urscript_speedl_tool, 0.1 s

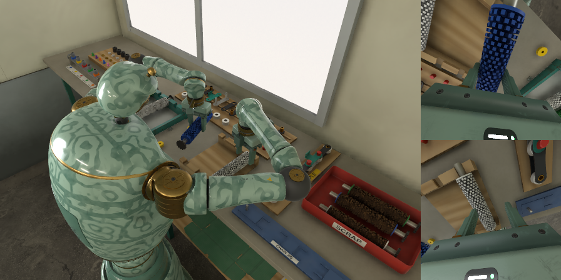R 116 758 778, -1 100 0, 56 0 -83, 60. L -66 754 952, 0 100 -1, -90 0 44, 47. Base. Camera 888, -1 66 75, 100 2 0

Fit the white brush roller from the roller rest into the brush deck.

speedl(in_tool([-0.039, -0.131, 0.077, -0.02, 0.00, -0.43]), a=5) # right
rq_move(115) # right
speedl(in_tool([-0.102, 0.176, -0.002, -0.01, 0.00, -1.29]), a=5) # left
rq_move(185) # left
set_base([0.000, 0.000, 0.00])
